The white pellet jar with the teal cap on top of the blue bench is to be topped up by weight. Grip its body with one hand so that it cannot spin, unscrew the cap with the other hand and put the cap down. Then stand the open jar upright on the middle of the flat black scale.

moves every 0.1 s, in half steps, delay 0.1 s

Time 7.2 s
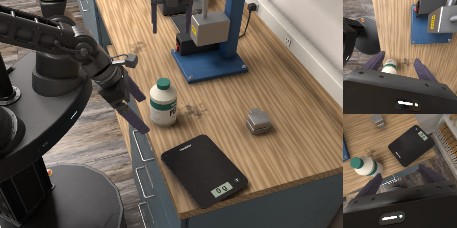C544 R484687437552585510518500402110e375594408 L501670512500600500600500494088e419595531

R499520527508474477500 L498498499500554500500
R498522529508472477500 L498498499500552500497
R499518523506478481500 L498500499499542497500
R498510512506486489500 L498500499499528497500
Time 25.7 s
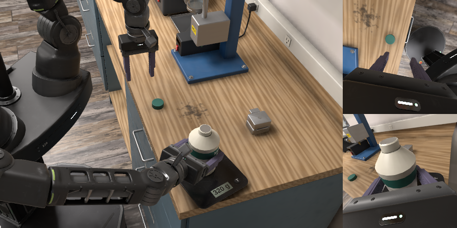C544 R527710428555537574580500440094e413653362 L477702494500600500405500469065e403593507

hold
hold
hold
hold
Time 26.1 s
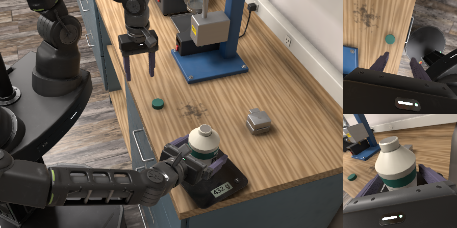C544 R527711428555537574580500440109e413653362 L477702494500600500405500469065e403593507

R493496496
R487490487
R477484473
R469478460
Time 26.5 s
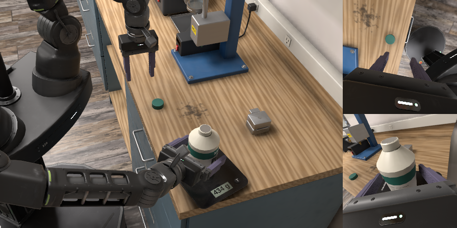C544 R526709426555537574580500440109e412652361 L477702494500600500405500469065e403593507

R459472448
R455468440
R457470445500498500500
R464474456
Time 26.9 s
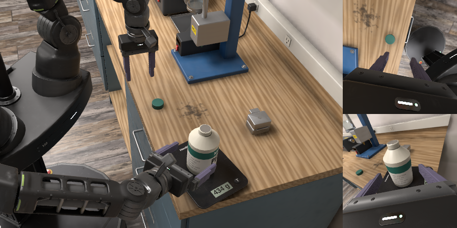C544 R517703414556537574580500440109e402647357 L477702494500600500405500469065e404593507

R474482470
R485488482
R494494494
R498498499
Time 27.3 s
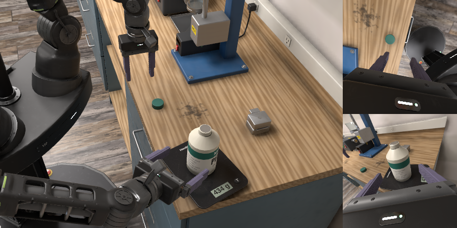C544 R512700408555538575580500441109e396644356 L477702494500600500405500469065e404593507

hold
hold
hold
hold
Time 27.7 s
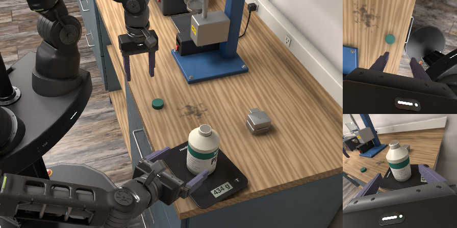C544 R512700408555537575580500441109e396644356 L477702494500600500405500469065e404593507

hold
hold
hold
hold
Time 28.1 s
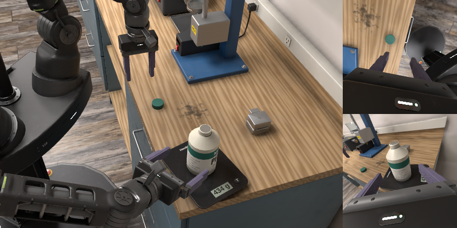C544 R512700408555537575581500441109e396644356 L477702494500600500405500469065e404593507

done
